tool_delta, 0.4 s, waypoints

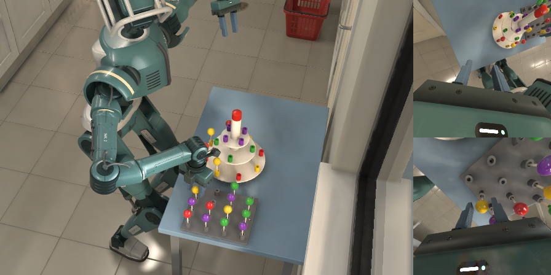R -10 1498 1190, 0 100 0, 80 0 -60, 41. L 109 1223 1723, 18 91 -38, -72 -15 -68, 44. Base. Camera 1577, 1 72 69, 100 -2 0

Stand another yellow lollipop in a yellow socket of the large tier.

R500500500500500500500 L500501500 B500500500
